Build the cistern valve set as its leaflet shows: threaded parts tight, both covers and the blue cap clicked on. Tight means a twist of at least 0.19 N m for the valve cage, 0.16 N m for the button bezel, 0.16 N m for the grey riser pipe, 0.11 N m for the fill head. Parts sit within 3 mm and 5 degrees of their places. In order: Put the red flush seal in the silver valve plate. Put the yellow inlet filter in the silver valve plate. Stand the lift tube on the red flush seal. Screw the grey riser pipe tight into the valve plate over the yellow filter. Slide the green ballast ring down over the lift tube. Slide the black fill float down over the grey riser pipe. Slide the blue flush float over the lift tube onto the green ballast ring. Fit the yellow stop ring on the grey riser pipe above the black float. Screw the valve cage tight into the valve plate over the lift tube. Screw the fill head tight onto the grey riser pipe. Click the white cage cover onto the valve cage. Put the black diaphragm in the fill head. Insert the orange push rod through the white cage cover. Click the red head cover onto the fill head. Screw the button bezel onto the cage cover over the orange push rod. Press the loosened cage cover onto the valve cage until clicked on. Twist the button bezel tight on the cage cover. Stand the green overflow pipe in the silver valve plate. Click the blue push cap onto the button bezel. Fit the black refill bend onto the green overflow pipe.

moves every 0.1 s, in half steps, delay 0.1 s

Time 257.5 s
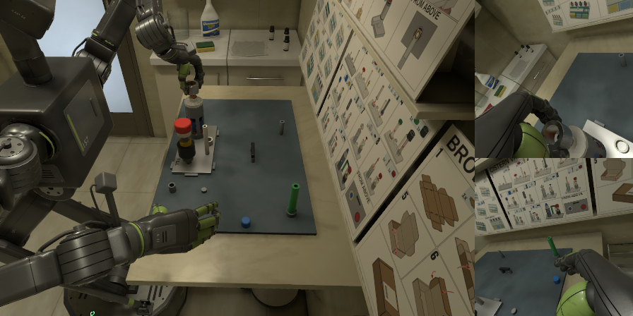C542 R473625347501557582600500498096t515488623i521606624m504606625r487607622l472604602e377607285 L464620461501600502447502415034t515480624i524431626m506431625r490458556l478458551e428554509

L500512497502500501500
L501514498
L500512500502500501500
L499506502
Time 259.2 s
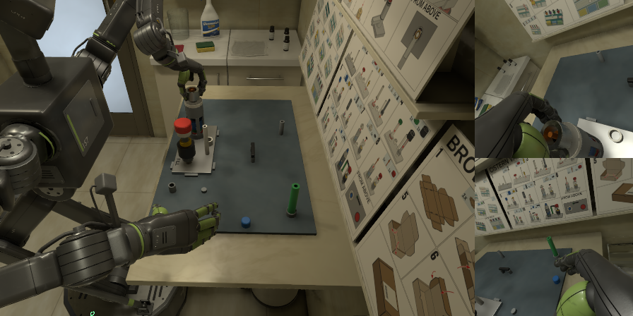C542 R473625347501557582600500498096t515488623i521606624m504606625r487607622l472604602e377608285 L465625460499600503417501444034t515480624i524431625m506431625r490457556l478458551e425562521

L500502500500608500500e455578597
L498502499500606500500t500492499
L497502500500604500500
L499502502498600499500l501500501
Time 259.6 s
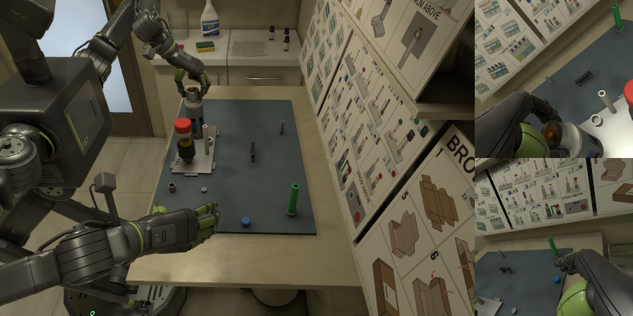C542 R473625347502557582600500498096t515488623i521606624m504606625r487607622l472604602e377608285 L464625460500600503402499519034t516480624i524431626m506431625r490457556l478458551e417579539

L499502502498596499500e473558537
L497502500498594499500r500500501
L499502502500596500500t499492499e515552510
L499502502499600502500e540560499
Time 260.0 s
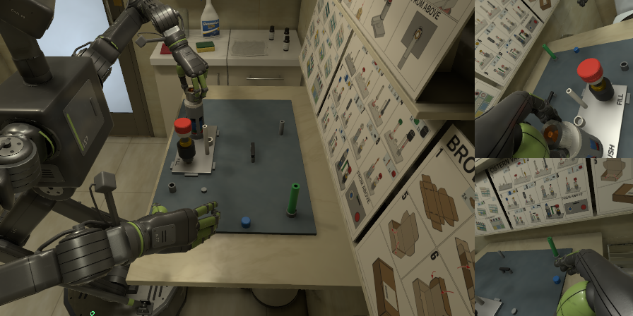C542 R473625347502557582600500498096t515488623i521606624m504606625r487607622l472604602e377607285 L464626459502600503439499579034t515480624i524431626m506431625r490457557l479458552e415590544

L499502502499602502500
L497502503499606502500
L497502503500608500500
L499502502500608500500
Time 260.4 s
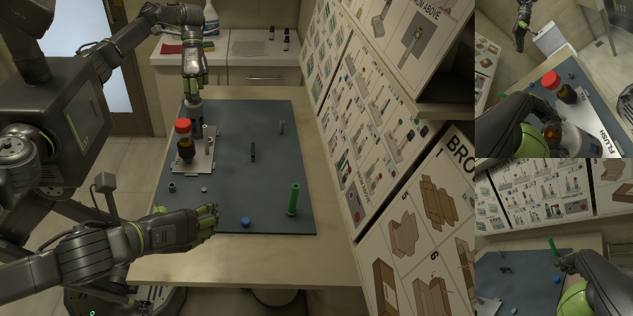C542 R473625347502557582600500498096t515488623i521606624m504606625r487607622l472604602e377607285 L464626459501600502501498600034t515480624i524431626m506431625r490457557l479458552e424596541

L499502502499608502500e572500445
L499502504499608502500
L500500503499586502500e554490446
L499500502500546500500
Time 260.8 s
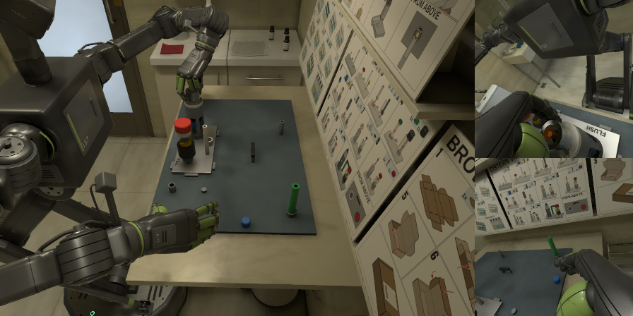C542 R473625347502557582600500498096t515488623i521606624m504606625r487607622l472604602e377607285 L464626460501600500578499562034t515480624i524431626m506431625r490457557l479458552e441596528

L499500502500514500500
hold
hold
L499502502500528500500t500496500i500503500m500502500
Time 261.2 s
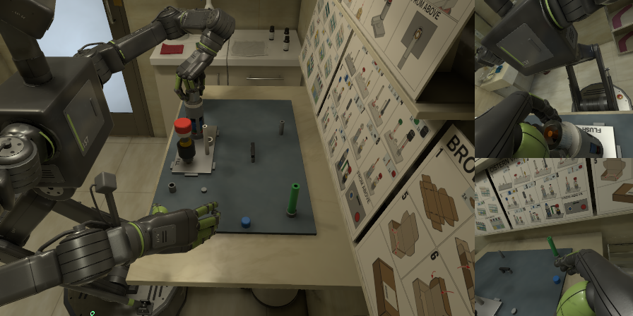C542 R473625347501557582600500498096t515488623i521606624m504606625r487607622l472604602e377607285 L464626460501600499585500553034t515480624i524431626m506431625r490457557l479458552e442595526

L499502502500544500500t500499500i500501500m500501500e523496472
L500500500502496501500t500502500i500498500m500498500
L500500500503438500500t500504500i500496500m500496500
L497500503501410498500t499506500i499490500m500492500r500501502l500501501e448502555
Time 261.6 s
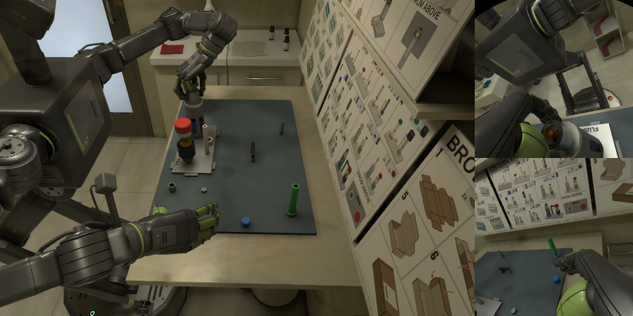C542 R474625347501557582600500498096t515488623i521606624m504606625r487607622l472604602e377608285 L464626459500600501587499550037t516482625i524429626m506429625r490457557l479458552e441595527

L497498503500404500500t500504500i499492499l500500503
L499496502499404502500t500501499i500495499r500503504l500502505e432496556
L499496502498404499500i500500499r500502504l500501503
L499496502498402499500t500499500i500501500r500502504l500501502
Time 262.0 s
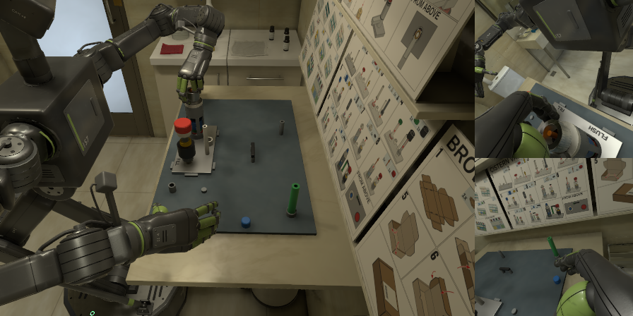C542 R473625347501557582600500498096t515488623i521606624m504606625r487607622l472604602e377607285 L464626460500600502533498594048t515485624i524421625m506422625r490459560l478460555e428594539

L499498502498402499500r500500502l500500502
L499498502498404499500r500500502e446492526
L500498500498404499500r500500502
L500498500500404500500r500500502l500500501
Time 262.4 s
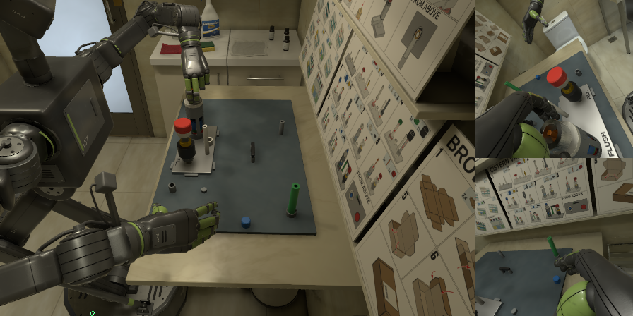C542 R473625347501557582600500498096t515488623i521606624m504606625r487607622l472604602e377607285 L464626460500600502461498592048t515485624i524422625m506422625r490460564l478460558e416593545

L500498500500406500500r500500502
L500498500500406500500l501500501e508458483
L502498501498404499500l501501501
L502498501498402499500
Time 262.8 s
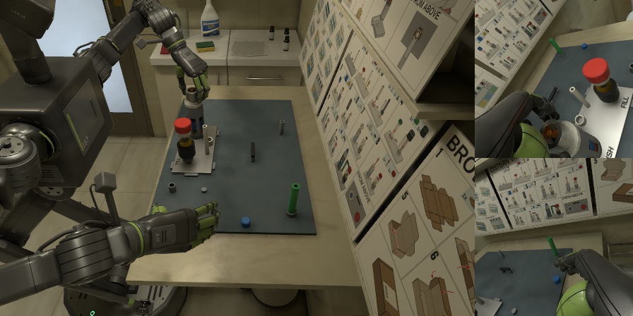C542 R473625347501557582600500498096t515488623i521606624m504606625r487607622l472604602e377608285 L464626460500600502410499543048t515485625i524422625m506422625r490460566l479460559e417585541

L502498501500402500500e550426438
L502498501502402501500
L502498501502406501500
L499500502500438500500e529456441
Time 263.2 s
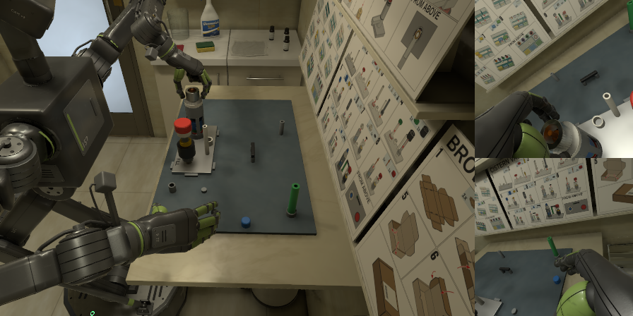C542 R473625347502557582600500498096t515488623i521606624m504606625r487607622l472604602e377607285 L465626460501600501404501472048t515485625i524422625m506422625r490460566l479461559e428571527

hold
L499498504502496501500
hold
L499500502
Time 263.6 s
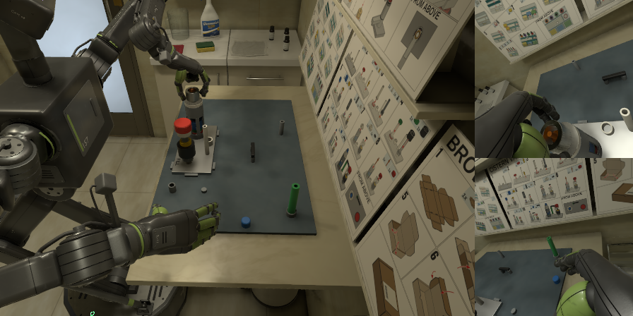C542 R473625347502557582600500498096t515488623i521606624m504606625r487607622l472604602e377607285 L465625460501600502411501455048t515485625i524422625m506422625r490460566l479461559e429568524

hold
hold
L499500502
hold
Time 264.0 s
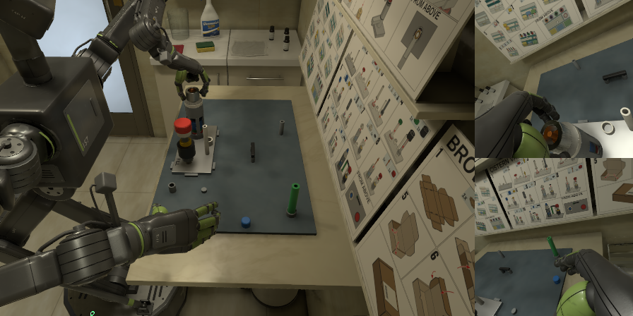C542 R473625347501557582600500498096t515488623i521606624m504606625r487607622l472604602e377607285 L464626460500600502411501455048t515485625i524422625m506422625r490460566l479461559e429568523

hold
L500500503500462500500t500495500i500505500m500504500
L500500503500422500500m500505500e521452429
L500500500500410500500t500495500i500505500e503428410
L498496499500408500500t500499500i500505500m500505500e496434412
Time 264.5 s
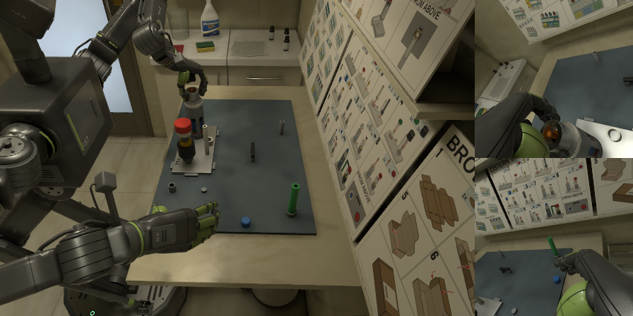C542 R473625347501557582600500498096t515488623i521606624m504606625r487607622l472604602e377608285 L465626460500600501439501420040t515481625i524427625m506427625r490460566l479461559e432559511

L499496502500408500500t500501500i500505500m500505500e497448418
L499498504500420500500t500501500i500505500
L499500504500488500500t500496499i500501499m500501499
L499502502500560500500t501492499i499502499m500502499r500500498l500500498e484504533
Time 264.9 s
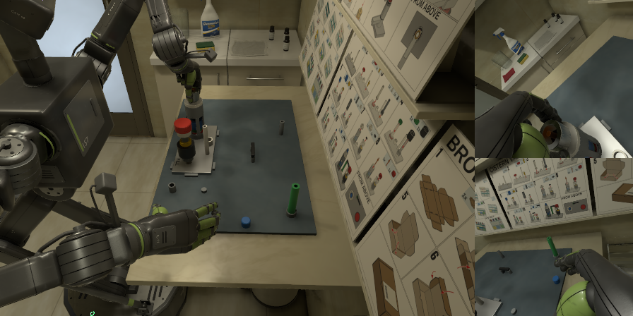C542 R474625347501557582600500498096t515488623i521606624m504606625r487607622l472604602e377607285 L465626460500600502485501401037t515482625i524430626m506429626r490460566l479461559e432552500

L497500500498594499500r500500497
L496498502500600500500t499494499m500503499l501500497
L497500503500602500500t498494499i500503500m500504499r500500497
L499500504500602500500t497494499r500500497l501499498
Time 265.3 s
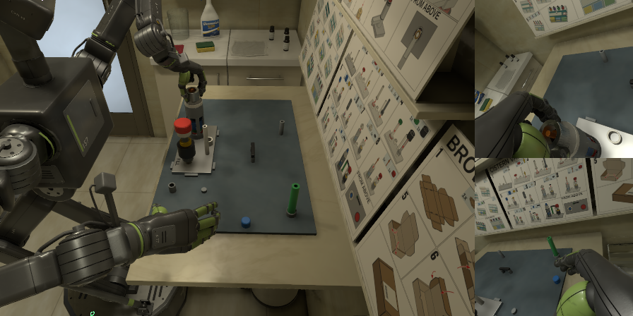C542 R473625347501557582600500498096t515488623i521606624m504606625r487607622l472604602e377608285 L465626460500600501427501432034t517479624i523430625m506429625r490460563l479461557e427556511

L497498503498600499500r500500497l500500498
L497500503498600499500r500500497l500500498
L499500502501602498500e458582584
L499498502501600498500t497493499r499499498l500499498
